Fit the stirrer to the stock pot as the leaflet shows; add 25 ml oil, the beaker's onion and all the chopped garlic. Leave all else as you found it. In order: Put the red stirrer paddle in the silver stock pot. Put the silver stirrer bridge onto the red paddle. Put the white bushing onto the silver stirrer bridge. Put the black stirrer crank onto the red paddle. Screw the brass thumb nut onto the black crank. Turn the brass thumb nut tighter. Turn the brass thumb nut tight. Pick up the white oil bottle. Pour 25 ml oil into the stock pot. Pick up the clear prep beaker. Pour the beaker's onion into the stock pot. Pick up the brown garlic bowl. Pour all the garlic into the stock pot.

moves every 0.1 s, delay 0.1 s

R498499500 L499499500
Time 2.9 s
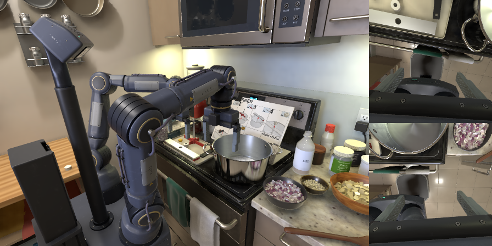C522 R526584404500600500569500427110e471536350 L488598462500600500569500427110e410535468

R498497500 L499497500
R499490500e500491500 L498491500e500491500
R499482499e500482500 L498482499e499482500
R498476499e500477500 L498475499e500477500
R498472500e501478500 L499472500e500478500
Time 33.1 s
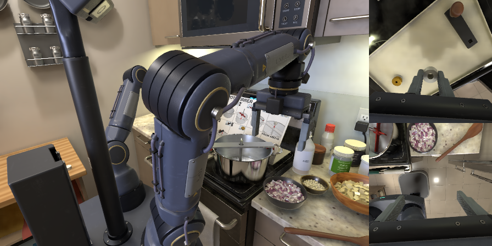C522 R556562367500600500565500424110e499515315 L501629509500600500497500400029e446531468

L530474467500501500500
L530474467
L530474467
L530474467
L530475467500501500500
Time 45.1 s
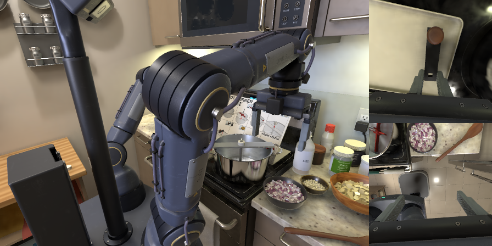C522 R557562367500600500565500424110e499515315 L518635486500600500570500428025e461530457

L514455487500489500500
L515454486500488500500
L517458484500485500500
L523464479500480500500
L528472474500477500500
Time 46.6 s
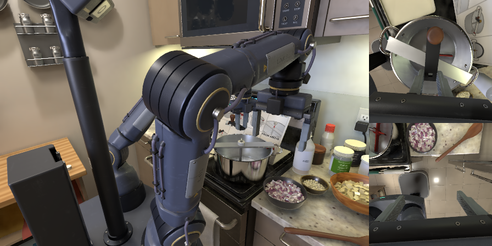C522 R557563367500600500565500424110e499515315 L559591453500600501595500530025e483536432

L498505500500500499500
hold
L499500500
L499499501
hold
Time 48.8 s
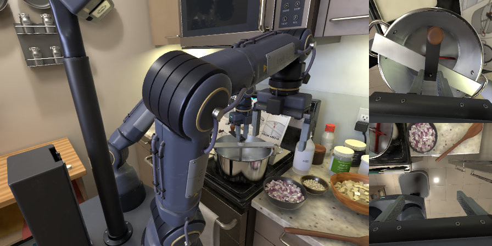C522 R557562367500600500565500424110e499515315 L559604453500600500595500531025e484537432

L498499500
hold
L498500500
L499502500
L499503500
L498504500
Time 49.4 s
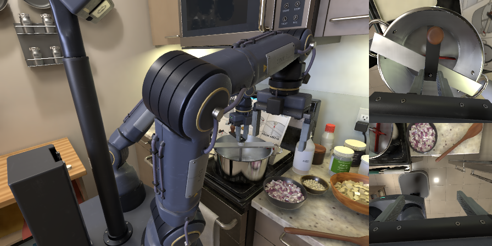C522 R557562367500600500565500424110e499515315 L559605453500600501595500531025e484537432

L498504500
hold
hold
L499501500500500500519
hold
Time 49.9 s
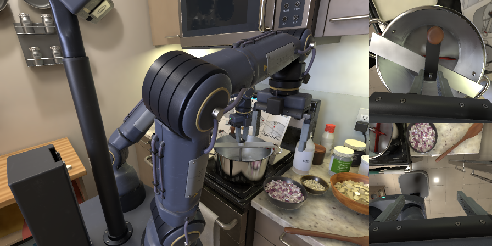C522 R557562367500600500565500424110e499515315 L559606453500600500595500531025e484537432

hold
hold
hold
hold
L498492500
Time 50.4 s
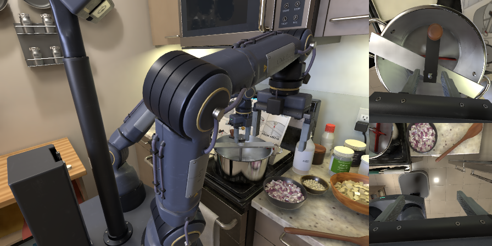C522 R557563367500600500565500424110e499515315 L559607453500600500595500531044e484537432

L498481500
L495471504500499500500
L491464510500498500500
L482468521500495500500
L471480533500492500500
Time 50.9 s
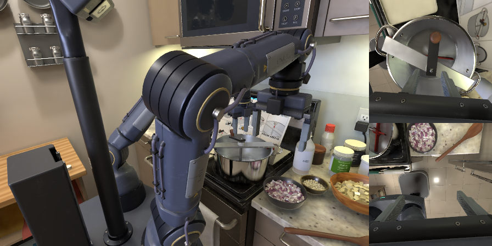C522 R557563367500600500565500424110e499515315 L557594456500600501594500533044e482536433

L464493540500490500500
L462500544500489500500
L463508542500490500500
L465516541500490500500
L466522539500491500500
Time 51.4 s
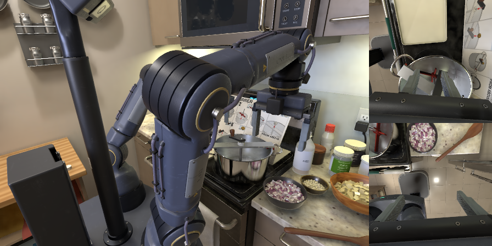C522 R557562367500600500565500424110e499515315 L538593476500600500587500549044e469527440

L467524538500491500500
L466525539500491500500
L466525538500491500500
L467524538500490500500
L468524538501491500500
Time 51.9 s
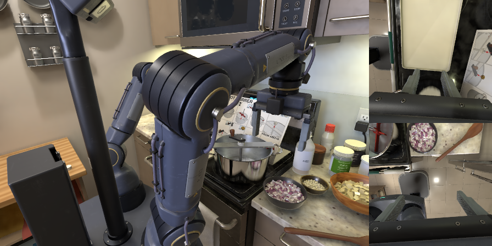C522 R556562367500600500565500424110e499515315 L520607496500600500577500563044e462526448

L467524538501491500500
L466524538500491500500
L467524538500491500500
L467525538500490500500
L467525539500490500500
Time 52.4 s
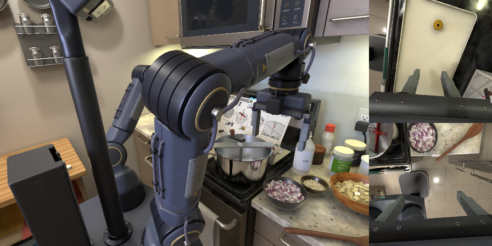C522 R556562367500600500565500424110e499515315 L502620516500600500565500576044e458529458

L467524539500491500500
L470522534501492500500
L475519528501493500500
L483511518501495500500
L491505508500498500500
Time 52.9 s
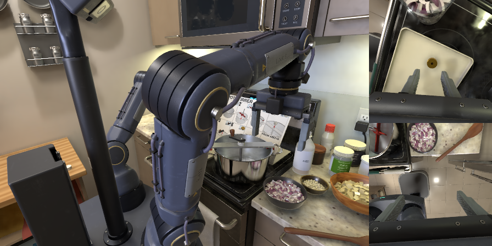C522 R556562367500600500565500424110e499515315 L487632533500600500553500585044e457537469

hold
hold
hold
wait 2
L501499499
hold
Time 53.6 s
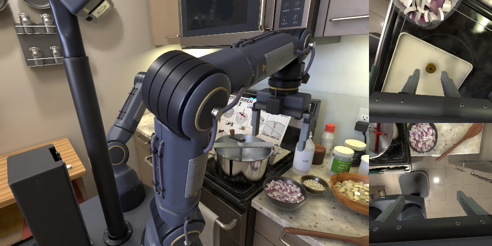C522 R556562367500600500565500424110e499515315 L485633534500600500553500585044e456538471

hold
hold
L500513499
L500525499
L500526499
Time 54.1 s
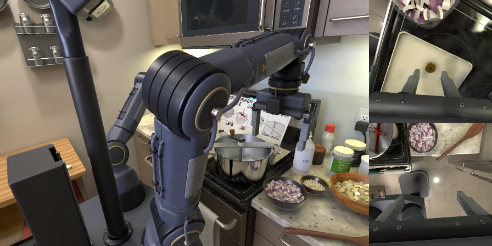C522 R556562367500600500565500424110e499515315 L486634534500600500553500585044e457539471

L499517500
L499508499
hold
hold
hold
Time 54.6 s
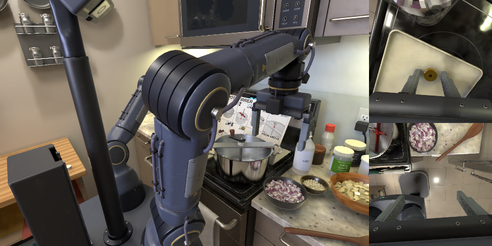C522 R556562367500600500565500424110e499515315 L486643534500600500553500585044e459542473

L499499499500500500460
L499499499500500500460
L499499499500500499460
L499499500500500499464
hold
hold
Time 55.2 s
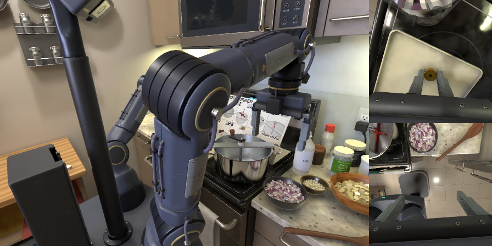C522 R556562367500600500565500424110e499515315 L486643534501600500553500585026e458542473

hold
L499498499
L499496499
L499490499
L501484497500499500500
L509475488500496500500
L518469478500493500500
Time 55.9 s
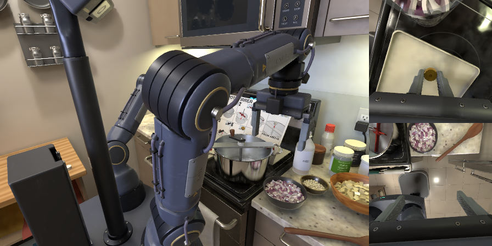C522 R556562367500600500565500424110e499515315 L486639534501600500552500585026e458540472

L525470469500491501500
L529472464500490501500
L531474461500489500500
L530475462500489500500
L530474462500489500500
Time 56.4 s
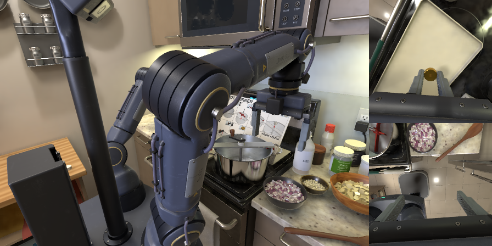C522 R556562367500600500565500424110e499515315 L500624518500600500537500593026e461532459

L530475462500489500500
L530475463500489500500
L531474462499489500500
L530474462499489500500
L529475463500489500500
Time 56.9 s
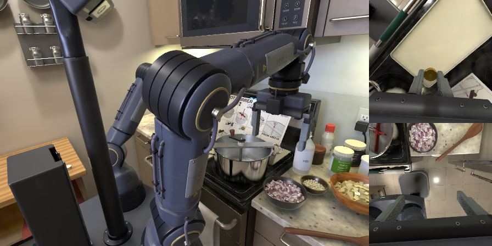C522 R556562367500600500565500424110e499515315 L518611499500600500517500598026e465527446

L530475463500489500500
L531475462500489500500
L530474462500489500500
L529475463500489499500
L530476462500489499500
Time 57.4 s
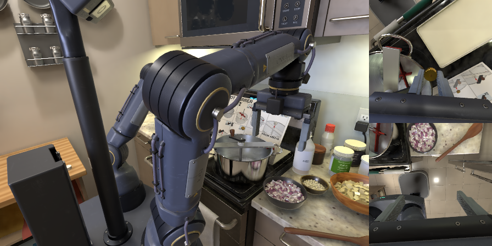C522 R557562367500600500565500424110e499515315 L535598480499600500497500600026e472527435

L530480462500489500500
L532487460500488500500
L532494460500488500500
L527498467499490500500e524523480
L520500475499492500500e526527472
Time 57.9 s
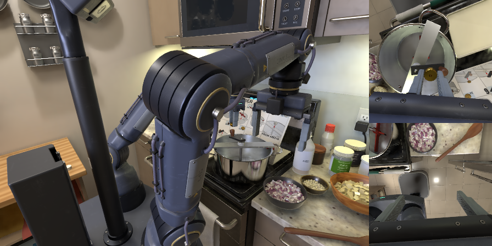C522 R557562367500600500565500424110e499515315 L553589460499600501476499597026e482534427

L512502484500495499500e519521476
L504505492e509511486
L499505499e502503496
L498504501e501501499
L498502501
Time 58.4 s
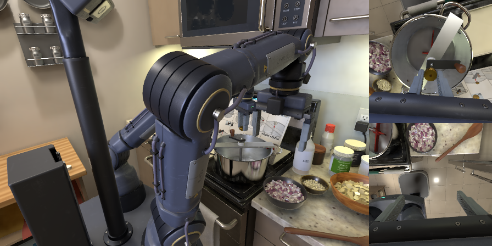C522 R557562367500600500565500424110e499515315 L560591453500600500468500595026e490542418

hold
hold
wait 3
L498499501
L497499501
hold
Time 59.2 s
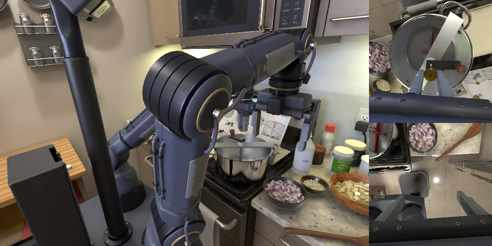C522 R557562367500600500565500424110e499515315 L559592453500600500468500595026e490542418

hold
L499510501
L499520501
L499522501
L498517500
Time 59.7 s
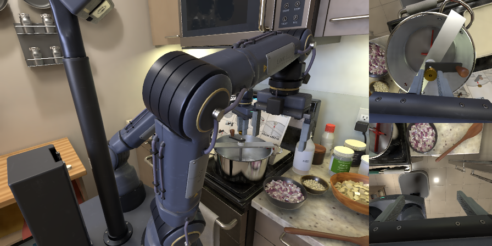C522 R557562367500600500565500424110e499515315 L559598453500600500468500595026e490542417

L498512500
L498509500500503500500
L499505500500518500500
L498504501500534500500
L498504501500547500500
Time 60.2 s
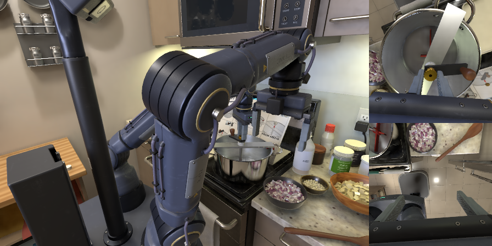C522 R556562366500600500565500424110e499515315 L559602453500600500485500599026e490543416

L498504501500554500500
L498504501500558501500
L498504501500558501500
L498504501500558500500e499497507
L498504501499558500500
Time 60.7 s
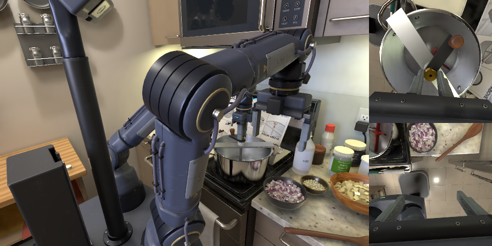C522 R557563367500600500565500424110e499515315 L559602453500600501574500568026e488540420

L498504501500559500500
L498504502500558500500
L499504502500558500500
L499504502500558500500
L499504501500558500500
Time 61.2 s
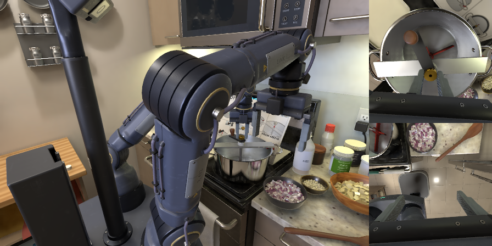C522 R556563366500600500565500424110e499515315 L559602453500600500595499470026e486538425

L499504501500559500500
L499503502500558500500e499501508
L499503502500558500500
L499503501500558500500
L499503501500557500500
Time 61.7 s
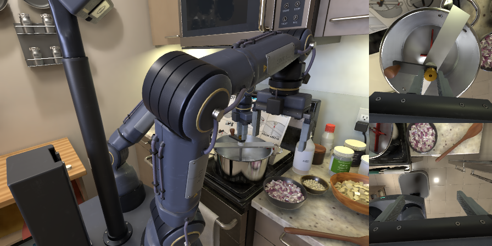C522 R557562366500600500565500424110e499515315 L559602453500600499521499402026e485538430

L499503501500558500500
L499503501500559500500
L499503501500557500500
L499503500500557500500
L499503500500557499500
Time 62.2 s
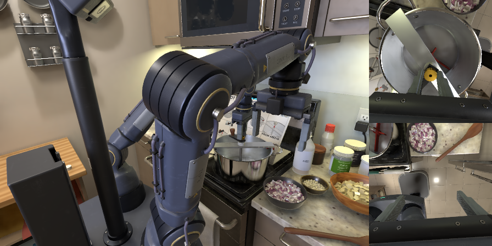C522 R557562367500600500565500424110e499515315 L559602453499600500426499433026e483538436

L499503500500559499500
L499503500500557500500
L499503500500558500500e500503507
L499503500500558500500
L499503500500557500500
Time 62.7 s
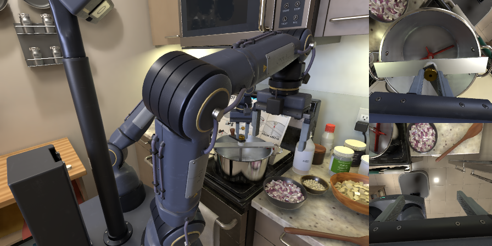C522 R557562367500600500565500424110e499515315 L559602453500600500405500532026e482538441

L498503500500557500500
L498503500500555500500
L498503500500541500500
L498503500500524501500
L498503500500517501500
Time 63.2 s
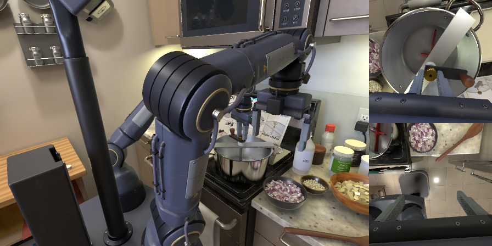C522 R557562367500600500565500424110e499515315 L559602453500600500463500593026e481540445

L498504500500515501500e501505509
L498504500500515501500e500512522
L498504500499513500500e501518530
L498503501499508500500e500515522
hold
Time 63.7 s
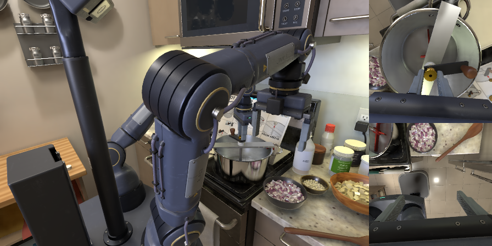C522 R557563367500600500565500424110e499515315 L559602453500600500488500599026e481544453

hold
L498503500500500500514
L498501500
L498500501
hold
L498499500500497500500
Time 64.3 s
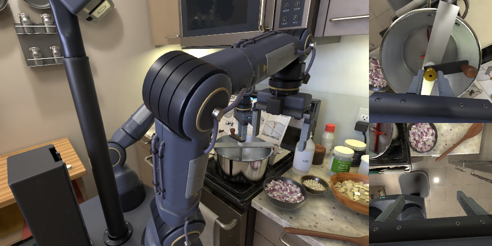C522 R557563367500600500565500424110e499515315 L559603453500600500489500599035e481545455

L498498500500482500500
L498499500500466500500
L499499500500453500500
L499499500500446500500
L499499500500444500500
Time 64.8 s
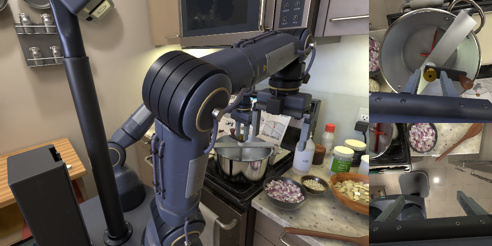C522 R557562367500600500565500424110e499515315 L559603453500600500448500585040e481544453

L498499500500443500500
L498499500500443500500
L498499501500443500500
L499499500500442500500
L499499500500444500500
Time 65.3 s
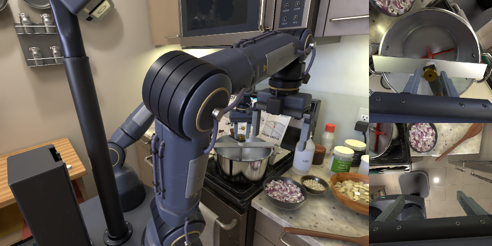C522 R557562367500600500565500424110e499515315 L559602453500600500400500497040e481541449

L499500500500443500500
L498500500500443500500
L498499500500444500500
L498499500500443500500
L498499500500443500500
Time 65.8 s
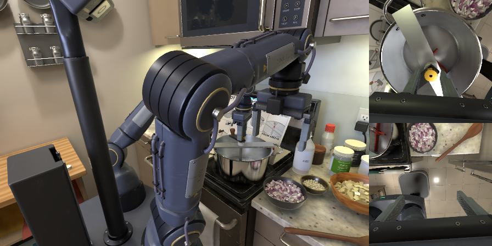C522 R557562367500600500565500424110e499515315 L559602453500600500452500412040e481539445

L498500500500443500500
L499499500500443500500
L499499500500442500500
L498499500500444500500
L498500500500442500500
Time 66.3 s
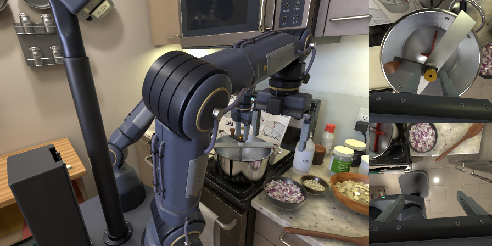C522 R557562367500600500565500424110e499515315 L559602453500600500552500414040e482538440

L498500500500442500500
L499499500500442500500
L499499500500442500500
L499499500500442500500
L498499500500443500500
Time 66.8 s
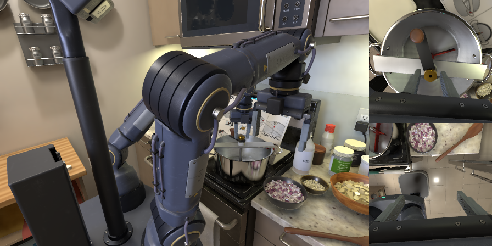C522 R557562367500600500565500424110e499515315 L559603453500600500600500503040e483537434

L498499500500443500500
L498500500500443500500
L499500500500443500500
L499499500501444500500
L499499501501446500500
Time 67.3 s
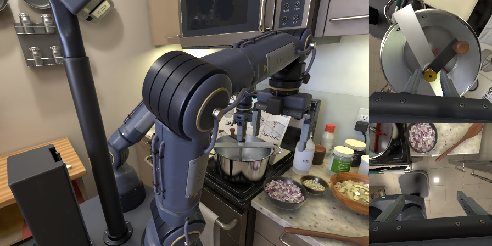C522 R557562367500600500565500424110e499515315 L559603453500600500547501588040e485538429

L498499501500459500500
L498499500500474500500
L498500500500481500500
L498501500500483500500e505505485
L498500500500484500500e511511472
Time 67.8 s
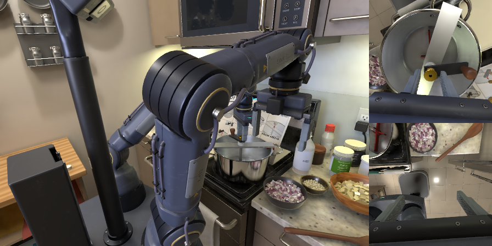C522 R557562367500600500565500424110e499515315 L559603453499600500481500598040e486538426

L499498499501491499500
Le504504491
L498499501500500500500
hold
hold
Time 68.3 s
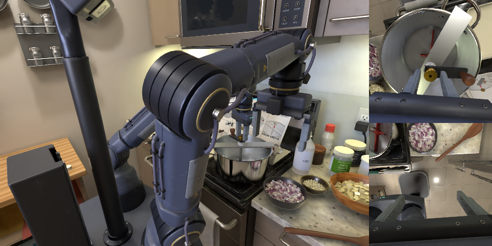C522 R557562367500600500565500424110e499515315 L559603453500600500467500594040e489541418

L499499500500500500460
hold
L498499501
hold
hold
hold
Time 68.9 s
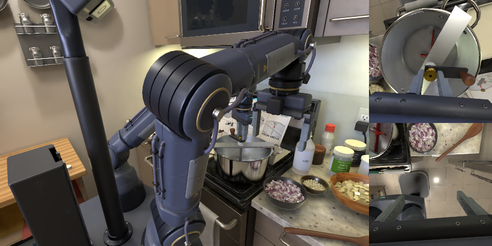C522 R557562367500600500565500424110e499515315 L559603453499600500467500594027e489541418

hold
L499501500
L499502500500503500500
L498503500500517500500
L498503500500534500500
L498503500500548500500
L498503500499555500500
L498503500499558500500
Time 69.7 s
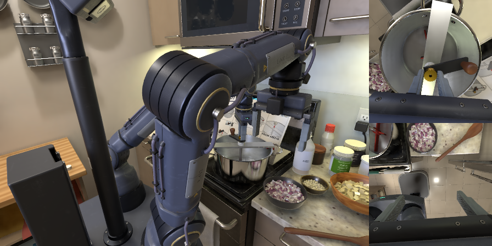C522 R557563367500600500565500424110e499515315 L559603453500600501509499600027e488540420

L498503501500559500500
L498503501500557500500e498498507
L498503501500558500500
L498503501500558500500
L498503501500558500500
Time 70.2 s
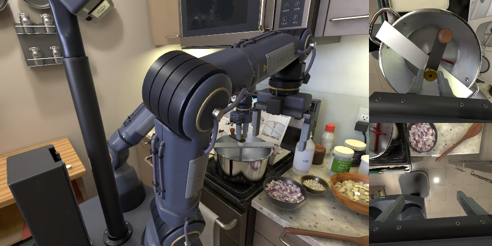C522 R557562366500600500565500424110e499515315 L559603453500600500591500542027e486538424

L499503501500559500500
L499503501500557500500
L499503501500558500500
L499503501500559500500
L499503501500558500500
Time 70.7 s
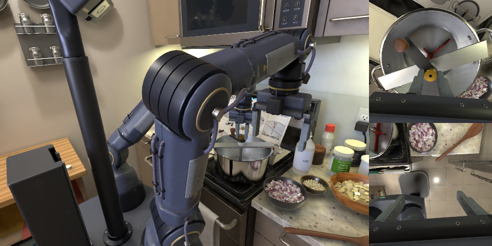C522 R557562367500600500565500424110e499515315 L559603453500600500581500442027e484537431

L499503501500559500500
L499503501500558500500
L499503501500559500500
L499503500500557500500e500502507
L499503500500559500500
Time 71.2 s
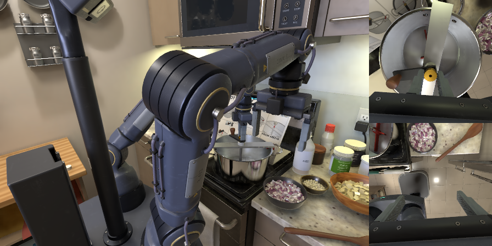C522 R557562367500600500565500424110e499515315 L559603453500600500491500400027e483538436

L499503500500559500500
L499503500500559500500
L499503500500557500500
L499503500500559500500
L499503500500558500500
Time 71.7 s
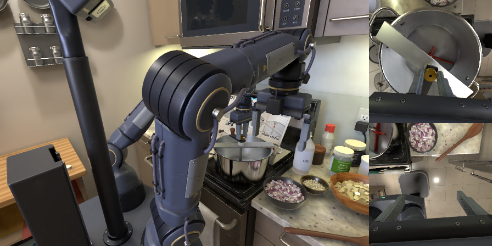C522 R557562367500600500565500424110e499515315 L559603453500600500409500459027e482539441

L499503500500558500500
L498503500500558500500
L498503500500559500500
L498503500500558500500
L498503500500555500500
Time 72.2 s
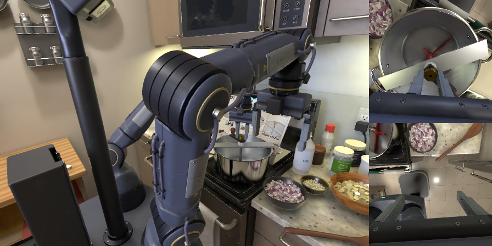C522 R557562367500600500565500424110e499515315 L559603453500600500419500559027e481540446

L498503500500541500500
L498503500500525500500
L498503500500517500500
L498503500500515501500
L498504499500515501500e502508510
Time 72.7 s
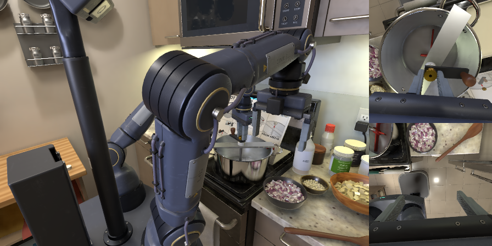C522 R557562367500600500565500424110e499515315 L559603453500600500472500596027e481541449

L498503500500514500500e501514521
hold
hold
hold
L498501500500501501513
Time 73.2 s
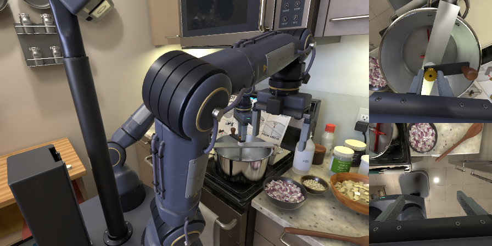C522 R557562367500600500565500424110e499515315 L559603453500600500488500599027e481545454

L498499500e501504503
hold
L498499500500497500500
L498499500500482500500
L499499500500466500500
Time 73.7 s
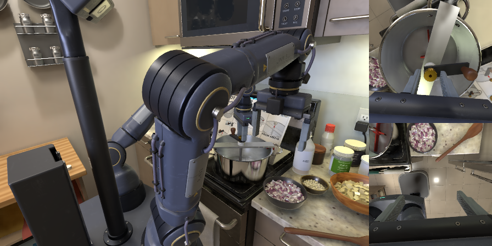C522 R557562367500600500565500424110e499515315 L559603453499600500485500599040e481545455

L499499500500453499500
L499499500500446499500
L498499500500442500500
L498500500500443500500
L499500500500443500500
